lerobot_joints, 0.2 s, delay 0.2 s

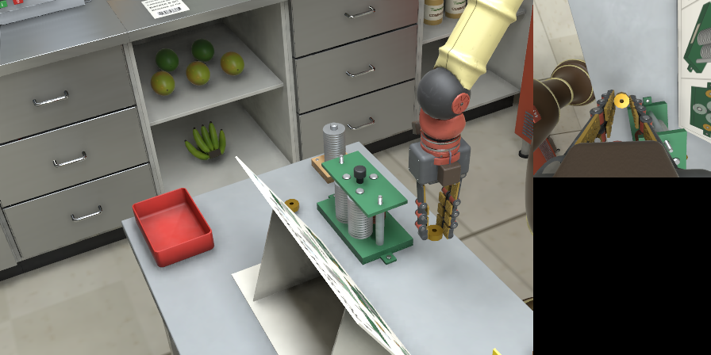R joints -3 10 35 98 0 36 -76, 540 27 91, 0 0 -100, 98 -20 0, 29. Torso joints 261. Base. Camera 1193 796 968, -32 -73 -60, -88 46 -9
{"j1.pos": -3.0, "j2.pos": 10.2, "j3.pos": 35.1, "j4.pos": 98.4, "j5.pos": -0.1, "j6.pos": 36.1, "j7.pos": -75.6, "grip.pos": 22, "t1.pos": 260.5, "forward.pos": 0.0, "left.pos": 0.0, "turn_left.pos": 0.0}

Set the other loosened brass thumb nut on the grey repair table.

{"j1.pos": -3.1, "j2.pos": 14.8, "j3.pos": 37.3, "j4.pos": 97.7, "j5.pos": -0.5, "j6.pos": 29.4, "j7.pos": -56.9, "grip.pos": 15, "t1.pos": 260.4, "forward.pos": 0.0, "left.pos": 0.0, "turn_left.pos": 0.0}
